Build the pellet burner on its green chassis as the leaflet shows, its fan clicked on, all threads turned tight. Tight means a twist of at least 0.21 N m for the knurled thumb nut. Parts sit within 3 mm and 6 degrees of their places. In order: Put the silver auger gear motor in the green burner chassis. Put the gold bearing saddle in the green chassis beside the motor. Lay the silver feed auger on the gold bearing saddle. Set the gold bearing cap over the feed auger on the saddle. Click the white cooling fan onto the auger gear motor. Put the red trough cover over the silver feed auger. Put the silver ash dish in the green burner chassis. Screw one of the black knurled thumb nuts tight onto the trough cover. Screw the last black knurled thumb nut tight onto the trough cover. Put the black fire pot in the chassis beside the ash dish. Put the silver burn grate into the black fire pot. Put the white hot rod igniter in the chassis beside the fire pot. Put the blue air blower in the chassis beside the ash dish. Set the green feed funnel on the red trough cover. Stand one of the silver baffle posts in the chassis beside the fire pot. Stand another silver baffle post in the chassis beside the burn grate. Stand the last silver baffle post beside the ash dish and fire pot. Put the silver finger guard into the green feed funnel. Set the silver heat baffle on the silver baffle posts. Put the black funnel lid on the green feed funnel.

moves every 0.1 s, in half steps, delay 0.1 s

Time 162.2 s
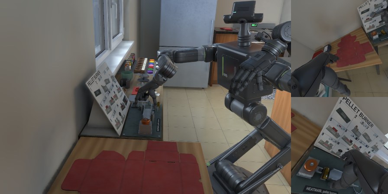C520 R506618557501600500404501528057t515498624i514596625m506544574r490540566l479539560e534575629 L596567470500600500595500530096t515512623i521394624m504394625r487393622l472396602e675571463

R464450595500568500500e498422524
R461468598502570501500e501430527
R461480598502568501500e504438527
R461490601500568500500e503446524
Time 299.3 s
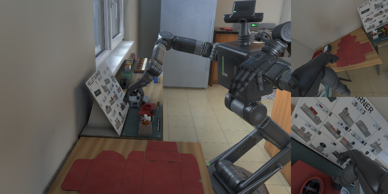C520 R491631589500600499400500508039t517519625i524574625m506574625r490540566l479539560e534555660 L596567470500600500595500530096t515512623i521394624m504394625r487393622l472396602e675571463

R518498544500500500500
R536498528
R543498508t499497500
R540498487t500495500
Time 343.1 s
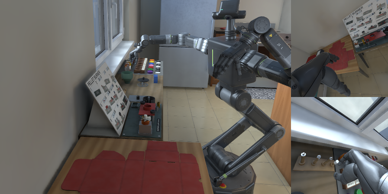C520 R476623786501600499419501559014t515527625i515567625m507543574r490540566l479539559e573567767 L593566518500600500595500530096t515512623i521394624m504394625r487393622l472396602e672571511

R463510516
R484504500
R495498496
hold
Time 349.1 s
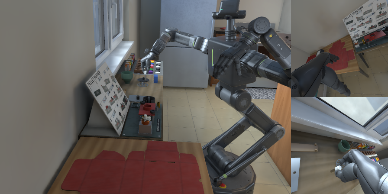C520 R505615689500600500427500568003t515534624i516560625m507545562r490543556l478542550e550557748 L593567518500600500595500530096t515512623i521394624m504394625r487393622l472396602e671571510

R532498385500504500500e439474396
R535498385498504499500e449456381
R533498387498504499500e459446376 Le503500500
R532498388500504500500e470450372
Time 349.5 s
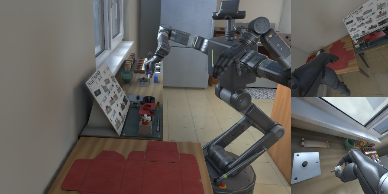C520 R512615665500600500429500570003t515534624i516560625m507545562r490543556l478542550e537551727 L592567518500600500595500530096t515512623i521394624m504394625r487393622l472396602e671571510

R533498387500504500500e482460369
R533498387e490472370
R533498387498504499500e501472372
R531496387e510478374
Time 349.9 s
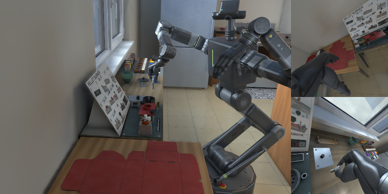C520 R518615643500600501431499572003t515534624i516560625m507545562r490543556l478542550e533543701 L593567518500600500595500530096t515512623i521394624m504394625r487393622l472396602e671571510

R532498388497502500500
R533508394499502502500
R529516404
R519528435
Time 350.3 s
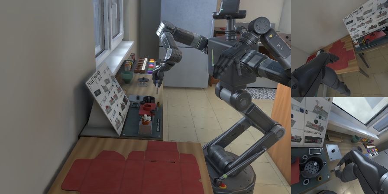C520 R525617618500600500432499573003t515534624i516560625m507545562r490543556l478542550e536543673 L593567518500600500595500530096t515512623i521394624m504394625r487393622l472396602e671570510

R511536465498502499500
R503526490
hold
R500498503
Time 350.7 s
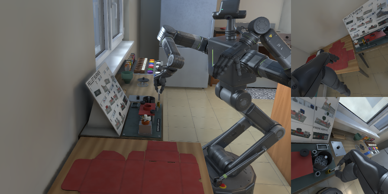C520 R526622613500600500433500574003t515534624i516560625m507545562r490543556l478542550e536547667 L592567518500600500595500530096t515512623i521394624m504394625r487393622l472396602e671570510

hold
Rt503512496
hold
hold
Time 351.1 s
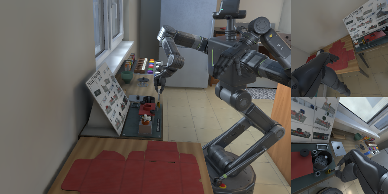C520 R526622613500600500433500574003t516535624i516560625m507545562r490543556l478542550e536547667 L592567518500600500595500530096t515512623i521394624m504394625r487393622l472396602e671570510

R500498506
hold
R500498506
hold
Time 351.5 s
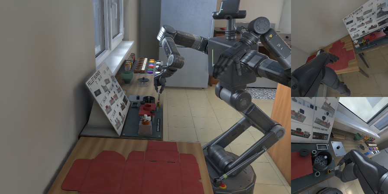C520 R526622614500600500433500574003t516535624i516560625m507545562r490543556l478542550e536547668 L592567518500600500595500530096t515512623i521394624m504394625r487393622l472396602e671570510

hold
hold
R500506500502498501500
R500514497503498503500
R500516497
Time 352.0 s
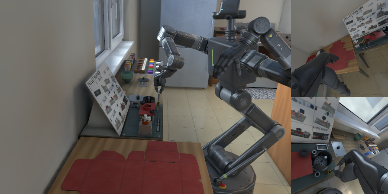C520 R526623614500600501432499574003t516535624i516560625m507545562r490543556l478542550e536547668 L592567518500600500595500530096t515512623i521394624m504394625r487393622l472396602e671570510

R500510500
R502506501
R502504501
hold
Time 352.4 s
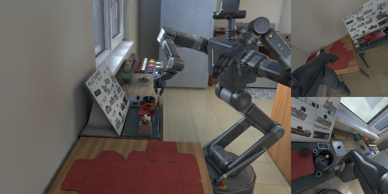C520 R526625613499600501432498573003t516535624i516560625m507545562r490543556l478542550e536549666 L592567518500600500595500530096t515512623i521394624m504394625r487393622l472396602e671570510

hold
R500498503t501512496
hold
hold
R500500503
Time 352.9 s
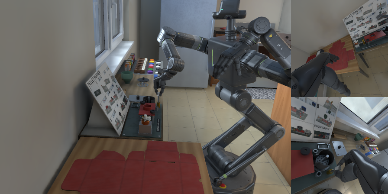C520 R526625613499600501432498573003t516535624i516560625m507545562r490543556l478542550e536549666 L592567518500600500595500530096t515512623i521394624m504394625r487393622l472396602e671570510

R500502503499502502500
R500506503e502498494
R502508501
R502508501
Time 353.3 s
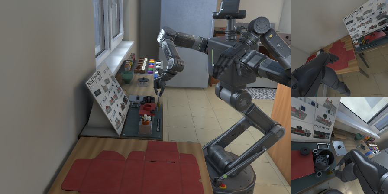C520 R526627613499600501433498574003t516535624i516560625m507545562r490543556l478542550e536549666 L592567518500600500595500530096t515512623i521394624m504394625r487393622l472396602e671571510

R502508501
R500508503
R500508503
R500508503
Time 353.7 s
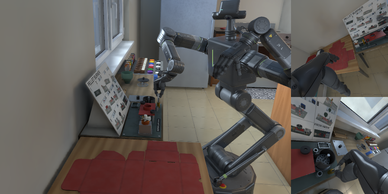C520 R526628613499600501433498574003t516535624i516560625m507545562r490543556l478542550e536550665 L592567518500600500595500530096t515512623i521394624m504394625r487393622l472396602e671571510

R502510501
R502510501
R500510503
R500508503
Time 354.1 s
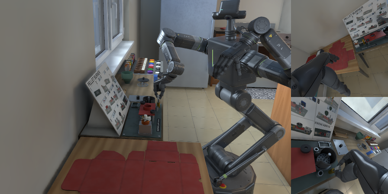C520 R526631613499600501433498574003t516535624i516560625m507545562r490543556l478542550e536552665 L592567518500600500595500530096t515512623i521394624m504394625r487393622l472396602e671571510

R500508503
R500508503
R500508503
R502506501
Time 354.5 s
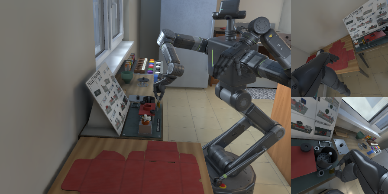C520 R526633613499600501433498574003t516535624i516560625m507545562r490543556l478542550e536553665 L592567518500600500595500530096t515512623i521394624m504394625r487393622l472396602e671571510

hold
hold
hold
Rt500506498i501494498
R500498503t500499500i500499500
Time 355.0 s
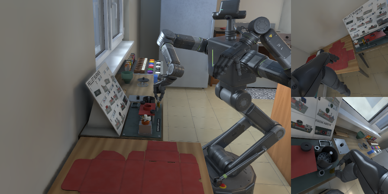C520 R526633613498600501433498574003t516534624i516560625m507545562r490543556l478542550e536553664 L593567518500600500595500530096t515512623i521394624m504394625r487393622l472396602e671571510

Ri500501500
R500496503t500499500i500502500
R500490503t500499500i500502500
R500480503t501497500i500503500
R502466501t500495500i500504500m500499504r500499504l500499503
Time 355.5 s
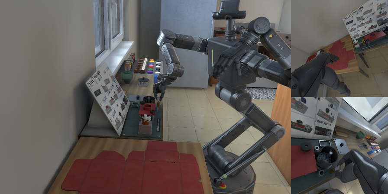C520 R526633613499600501433498574007t515532624i516563625m507545562r490543556l478542550e536552665 L592567518500600500595500530096t515512623i521394624m504394625r487393622l472396602e671571510

R502460501t500495500m500499506
R502470501m499500507r500498506l501498506
Rm499500506r500500504l501499503
Rm500500502r500501503l501498503
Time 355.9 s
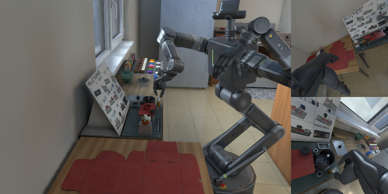C520 R526627613498600501433498574013t515527624i516567625m507544568r490542560l478540554e536550666 L593567518500600500595500530096t515512623i521394624m504394625r487393622l472396602e671571510

Ri499500500m500500502r500500502l501499503
Rm500500502
Rt500498501i500502501m500500503l500500501
Rt499490502i500512502m499501513r500500501
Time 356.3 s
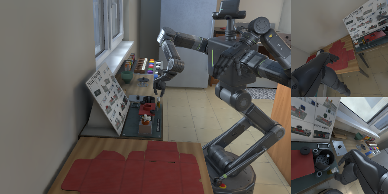C520 R526627613499600501433498574013t515527624i515567625m506543572r490541564l479539558e536550666 L592567518500600500595500530096t515512623i521394624m504394625r487393622l472396602e671571510

Rt499478502i502524502m498513535
Rt500469499i506530499m498541547r500499501l500500501
Rt501472497i506524497m500554537r500499501
Ri506514496m502546515
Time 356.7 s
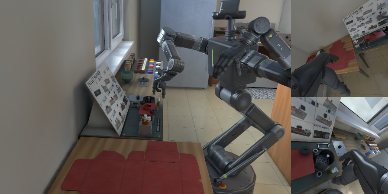C520 R526627613499600501433498574055t514505626i517592628m504558610r490541565l479539559e536550666 L592567518500600500595500530096t515512623i521394624m504394625r487393622l472396602e671571510

Rm502526501
Rm501511499
hold
Ri501504499
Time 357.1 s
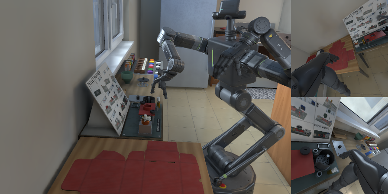C520 R526627613499600501433498574096t515488623i523602625m506606625r490540566l479539560e536550666 L592567518500600500595500530096t515512623i521394624m504394625r487393622l472396602e671571510

hold
R497498519500498500500t500510501i500496500m500494500
R490498546500496500500t499515501i500489500m500489500e491486535
R481500581500490500500t499514501i500490500m500488500e483480572
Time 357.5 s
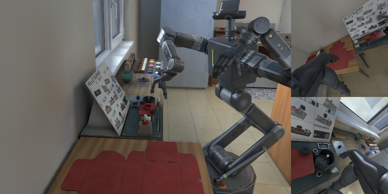C520 R526627614499600501433498574096t516491624i524602625m506605625r490540566l479539560e536549667 L593567518500600500595500530096t515512623i521394624m504394625r487393622l472396602e671571510

R473500611500484500500t500512500i500494499m500488500e481474605
R470502634500478500500t500513500i500493499m500488500e484478633
R468502646498474499500t500513500i500489500m500488500e495478648
R471502648500472497500t500510500i500489500m500488500
